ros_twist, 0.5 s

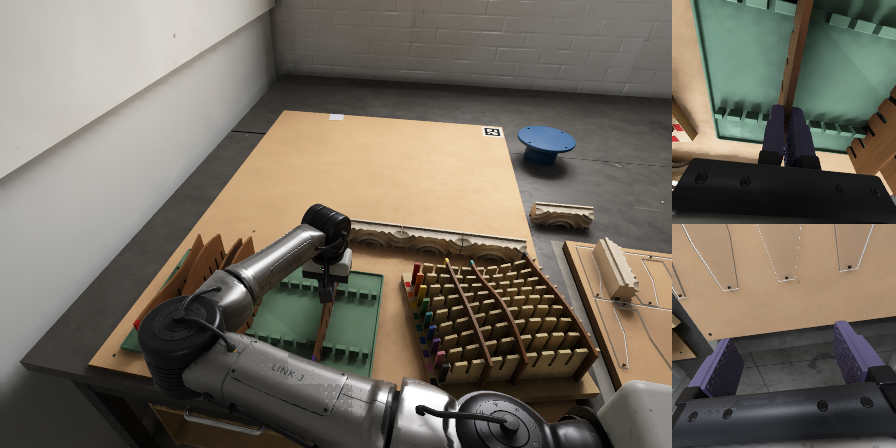R 379 -360 220, 0 0 -100, 0 -100 0, 94. L 412 488 111, 0 0 -100, -1 100 0, 6. Camera -130 357 756, 75 16 -64, 20 -98 -1

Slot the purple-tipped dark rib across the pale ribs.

right_twist: {linear: {x: 0.000, y: 0.000, z: 0.000}, angular: {x: 0.00, y: 0.00, z: 0.00}}
right_gripper: {position: 0.094}
left_twist: {linear: {x: 0.000, y: 0.000, z: 0.062}, angular: {x: 0.00, y: 0.00, z: 0.00}}
left_gripper: {position: 0.000}
